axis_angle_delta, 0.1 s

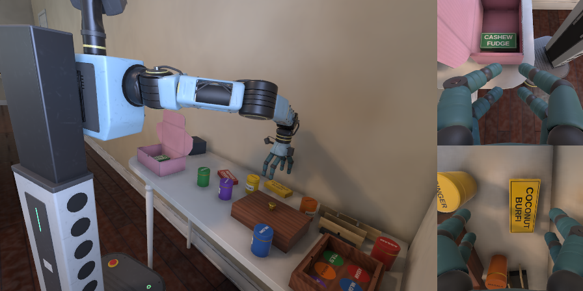R 439 -542 854, 0 0 -100, 89 -45 0, 99, tips 19 -58 131, 19 57 131, -19 57 131, -19 -58 131. L 371 186 927, -20 -61 -77, -95 31 0, 20, tips 19 18 131, 19 -18 131, -19 -18 131, -19 18 131. Base. Camera -398 -661 1217, 86 41 -32, 46 -88 10

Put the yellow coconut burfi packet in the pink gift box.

right position: 0.8 -0.7 -3.4; rotation: -0.09 -0.78 0.62 0.1; gripper: 9.9; thumb: 0.0 0.0 0.0; index: 0.0 0.0 0.0; middle: 0.0 0.1 0.0; ring: 0.0 0.0 0.0
left position: 0.0 0.0 0.0; rotation: -0.95 0.29 -0.07 0.1; gripper: 2.0; thumb: 0.0 0.0 0.0; index: 0.0 0.0 0.0; middle: 0.0 0.0 0.0; ring: 0.0 0.0 0.0
